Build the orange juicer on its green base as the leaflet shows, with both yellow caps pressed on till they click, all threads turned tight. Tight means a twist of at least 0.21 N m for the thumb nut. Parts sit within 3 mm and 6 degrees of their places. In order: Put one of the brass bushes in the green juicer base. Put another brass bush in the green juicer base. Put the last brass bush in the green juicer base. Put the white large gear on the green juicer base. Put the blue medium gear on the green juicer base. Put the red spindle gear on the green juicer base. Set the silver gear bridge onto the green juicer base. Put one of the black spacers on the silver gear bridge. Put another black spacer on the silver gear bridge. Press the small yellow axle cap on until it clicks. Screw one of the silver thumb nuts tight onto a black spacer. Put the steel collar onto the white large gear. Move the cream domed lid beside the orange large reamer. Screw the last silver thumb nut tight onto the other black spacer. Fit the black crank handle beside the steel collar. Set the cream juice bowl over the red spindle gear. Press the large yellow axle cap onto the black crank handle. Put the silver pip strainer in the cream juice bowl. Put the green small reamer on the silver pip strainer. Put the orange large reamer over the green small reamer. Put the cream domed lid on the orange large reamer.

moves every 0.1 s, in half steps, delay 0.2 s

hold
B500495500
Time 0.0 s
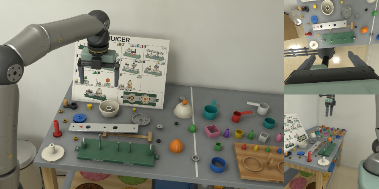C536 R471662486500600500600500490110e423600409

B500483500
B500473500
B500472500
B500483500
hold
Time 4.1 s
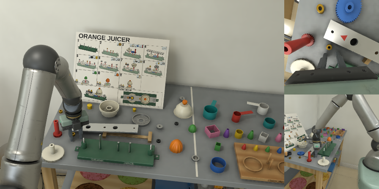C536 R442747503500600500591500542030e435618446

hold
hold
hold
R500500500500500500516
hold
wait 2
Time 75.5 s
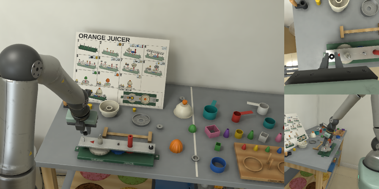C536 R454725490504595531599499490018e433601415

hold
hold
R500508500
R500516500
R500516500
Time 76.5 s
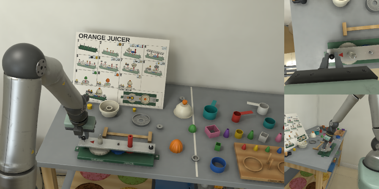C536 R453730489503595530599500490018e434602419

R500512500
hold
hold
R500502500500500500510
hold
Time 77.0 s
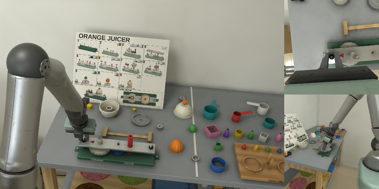C536 R453733489503595531599500490018e435604421

hold
hold
R500492500
R500482500
R500472500
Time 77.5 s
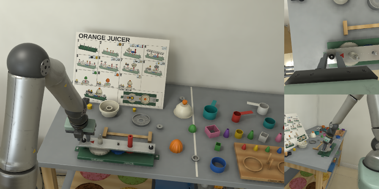C536 R453733489503595531599500490028e435604421

R500466500
R502472504
R507486510
R520496526498500501500
R535500544496500500500
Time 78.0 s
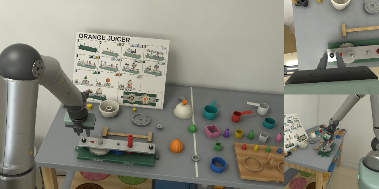C536 R453726490503595531599500490028e433601416

R549502561494500501500
R560500576494500501500
R568500584494500501500
R569500587492500501500
R569502587492500501500
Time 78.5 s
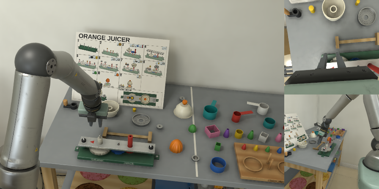C536 R466726506503597526599500490028e438607427

R569502587494500501500
R569500587494500501500
R570500589493500499500
R570508589493500499500
R568520588494500501500
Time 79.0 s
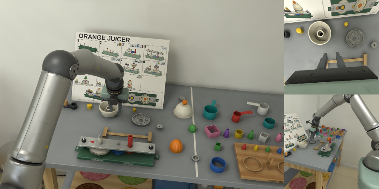C536 R485726530501598518599500490028e448622447

R565538583496500500500
R558556573496500500500
R542556556
R528542538500500500500
R516520521500500500500
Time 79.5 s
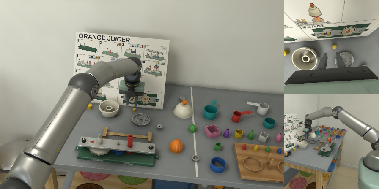C536 R502736552501599511600500490028e460653467

hold
R501502502
R500500500
hold
R500506500
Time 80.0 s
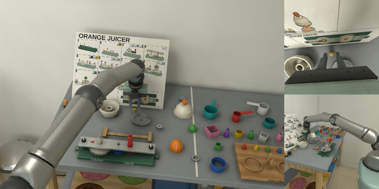C536 R505740556501599510600500490028e463667471

R500520500
R500530500
R500526500
R500516500
hold
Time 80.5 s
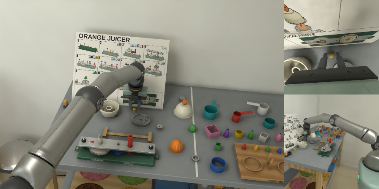C536 R505745556501599510600500490028e463669471

hold
R500500500499500498479
hold
R498500501500500500500
hold
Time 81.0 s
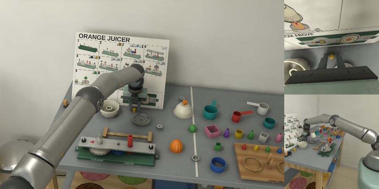C536 R505746556501599510600499490015e463670471

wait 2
R500488500
R501474497
R498452490500498500500
R495436478500494500500
R489430457500486500500
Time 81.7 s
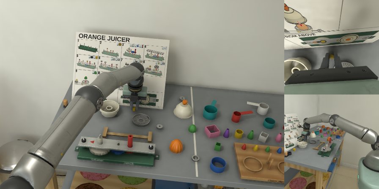C536 R505744556501599510600500490015e463668471

R483438433500478500500
R478458411500472500500
R474478398498468501500
R473492390498466501500
R470498388498464501500
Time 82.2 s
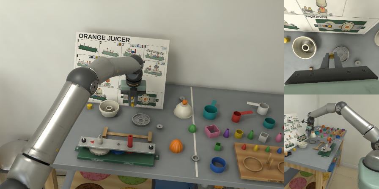C536 R501728541500599511600499506015e460641459

R473500390498464501500
R473502390498466501500
R473502390498466501500
R475500393498466501500
R478500405498470501500
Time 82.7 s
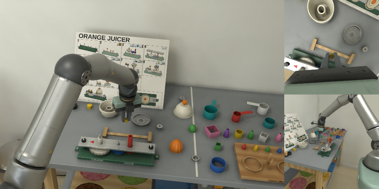C536 R494727510497599510592499539015e458619439

R480500421498474501500
R486502445498482501500
R493502468498490501500
R498500486
R498500496500498500500
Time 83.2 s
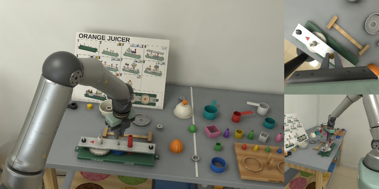C536 R488727487494599509579499562015e455610424

hold
hold
R502508499
R502518499
R502518499
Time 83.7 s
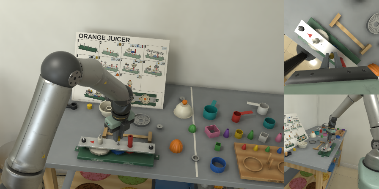C536 R488727485494599508577499564015e454609423

R502512499
R500512500
R500516500
R501516502
R501512502
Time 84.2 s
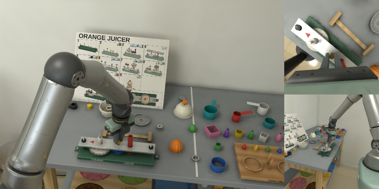C536 R488731485494599508577500564015e456611424

R500512500
R500516500
R503516501
hold
hold
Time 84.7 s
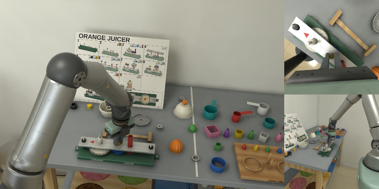C536 R488733485494599508577499564015e457611425

R501512502
R501506502
R501502502
R503498501
hold
R503496501
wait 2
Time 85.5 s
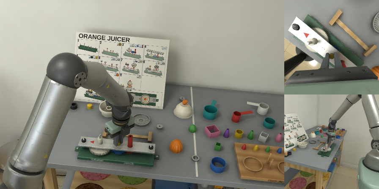C536 R488733485494599508577500564015e457611425

R503496501500500500510
hold
R500498500
hold
R500494500
R500484500
R499474498
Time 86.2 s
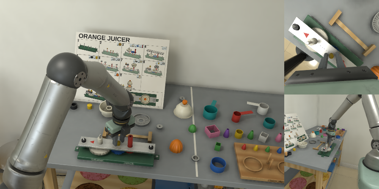C536 R488733485493599508577500564025e457611425

R499466498
R504470505
R511486510
R525496522499500498515
R542500536497500499500
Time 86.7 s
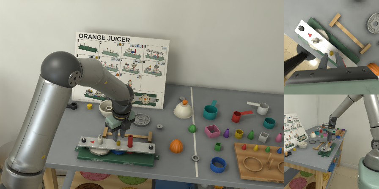C536 R488726485494599508577500564025e455609422

R561500554497500497500e527534547
R576502567497500497500
R581502574497500497500
R587502573496500495500
R588510575496500495500
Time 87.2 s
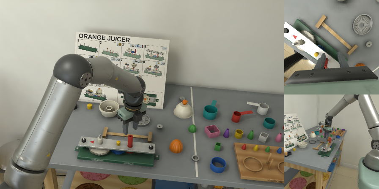C536 R502725497495600506577500564040e461617432

R586528576496500495500
R581548569
R569564561498500496500
R554560548498500496500
R536546532
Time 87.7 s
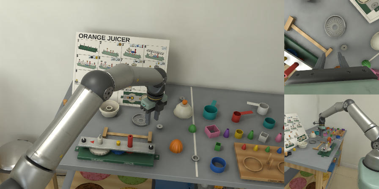C536 R525731518498600501577501564040e475641449

R520524515501500497500
R507510506
hold
hold
hold
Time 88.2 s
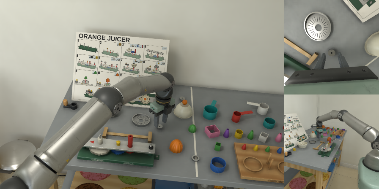C536 R534741525500600500577500564040e480659456

R500514500
R501526502
R500528500
R500520500
R500510500
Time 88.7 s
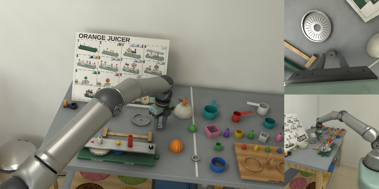C536 R534745525500600500577500564040e480660457

hold
R500500500500500500477
hold
hold
hold
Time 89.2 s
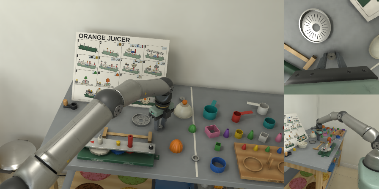C536 R534747525500600500577500564027e481661457

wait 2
R500490500
R499476498
R496452491500496500500
R494434481500488500500
R488426459500474500500
R482426436500462500500
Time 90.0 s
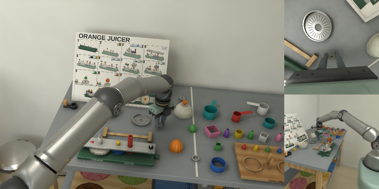C536 R534741525500600500576500565027e480657456

R477440414500448500500
R471460401498438501500
R469480396498436501500
R470494397498436501500
R473500409498442501500
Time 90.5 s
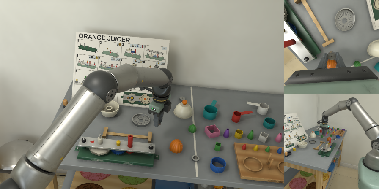C536 R528725505501600501544499590027e476632440

R478504425498452501500
R485510447500468500500
R493514468500482500500
R496510486499490503500
hold
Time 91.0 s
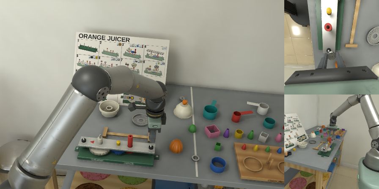C536 R522725483501600500497500600027e473619423

R500500500500500500500
hold
R500502500
R500510500
R500516500
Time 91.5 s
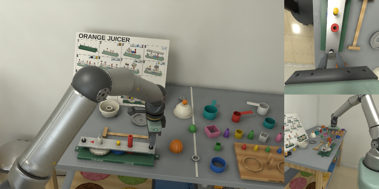C536 R522726481500600500492500600027e473618422

R500514500
R500512500
R500512500
R500512500
R500508500
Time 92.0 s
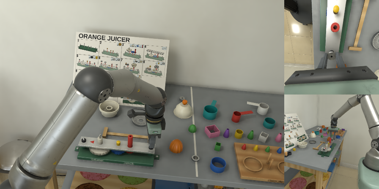C536 R522729481500600500492500600027e474620423

hold
hold
R500504500500548500500
R500504500500596500500
R500504500500612500500
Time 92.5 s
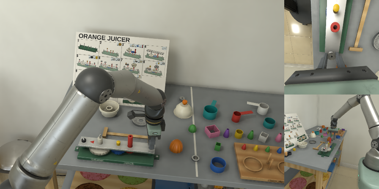C536 R522731481500600500497500600027e475620423

R500504500500614500500
R500504500500614500500
R500504500500612500500
R500504500500612500500
R500504500500614500500
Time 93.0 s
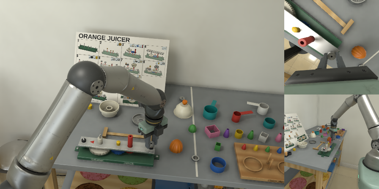C536 R522731481500600500586500551027e469620430

R500504500500614500500
R500504500500614500500
R500504500500612500500
R500504500500612500500
R500504500500614500500
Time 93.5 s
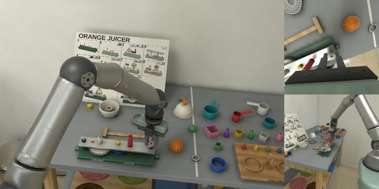C536 R521731481500600500586500449027e462620436

R500504500500614500500
R500504500500614500500e473514534
R500504500500614500500
R500504500500612500500
R500504500500612500500
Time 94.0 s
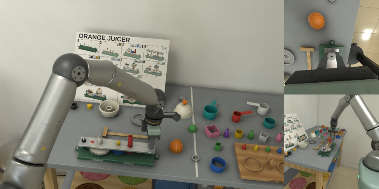C536 R521731481500600500495500400027e456622444

R500504500500614500500
R500504500500614500500
R500504500500612500500
R500504500500614500500
R500504500500614500500
